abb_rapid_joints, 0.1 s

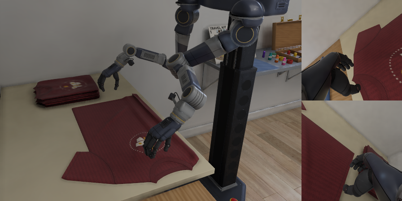R joints 54 12 -41 101 16 -69 -11, 502 -295 899, 8 -1 -100, 100 0 8, 54, tips 15 12 124, 21 81 125, 4 81 125, -13 82 122, -27 84 109. L joints -37 55 101 98 -13 -72 -75, 505 310 897, 9 -1 -100, -100 1 -9, 55, tips 15 -12 125, 21 -82 125, 4 -82 125, -12 -82 122, -28 -84 109. Torso joints 652. Base. Camera 867 1030 1505, -38 -81 -45, -91 42 0
T_ROB_R: MoveAbsJ [54.4,12.5,-41.2,100.6,16.0,-68.7,-10.9], vmax, fine, tool0;
T_ROB_R: g_MoveTo 54.0;
T_ROB_R: Set_thumb [14.9,12.3,124.3];
T_ROB_R: Set_index [21.2,81.3,125.3];
T_ROB_R: Set_middle [4.1,81.3,125.2];
T_ROB_R: Set_ring [-12.5,81.8,121.6];
T_ROB_R: Set_little [-27.3,83.6,109.3];
T_ROB_L: MoveAbsJ [-36.6,55.4,101.3,98.4,-13.5,-71.9,-75.3], vmax, fine, tool0;
T_ROB_L: g_MoveTo 54.6;
T_ROB_L: Set_thumb [15.3,-12.1,124.6];
T_ROB_L: Set_index [21.2,-81.7,125.5];
T_ROB_L: Set_middle [3.8,-81.5,125.3];
T_ROB_L: Set_ring [-12.3,-82.3,121.7];
T_ROB_L: Set_little [-27.7,-83.9,109.1];
Set_torso [652.4];
Set_base [0.0,0.0,0.0];

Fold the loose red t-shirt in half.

T_ROB_R: MoveAbsJ [49.7,19.5,-41.5,93.1,17.0,-67.2,-5.8], vmax, fine, tool0;
T_ROB_R: g_MoveTo 53.9;
T_ROB_R: Set_thumb [15.0,12.4,124.3];
T_ROB_R: Set_index [21.1,81.4,125.2];
T_ROB_R: Set_middle [3.6,82.1,125.2];
T_ROB_R: Set_ring [-12.9,82.2,121.6];
T_ROB_R: Set_little [-27.7,83.7,109.8];
T_ROB_L: MoveAbsJ [-33.2,56.8,97.6,91.1,-17.9,-68.0,-71.7], vmax, fine, tool0;
T_ROB_L: g_MoveTo 54.4;
T_ROB_L: Set_thumb [14.5,-11.6,124.6];
T_ROB_L: Set_index [21.1,-81.7,125.4];
T_ROB_L: Set_middle [3.5,-81.8,125.7];
T_ROB_L: Set_little [-27.6,-84.0,109.1];
Set_torso [653.3];
Set_base [-0.2,0.2,0.0];
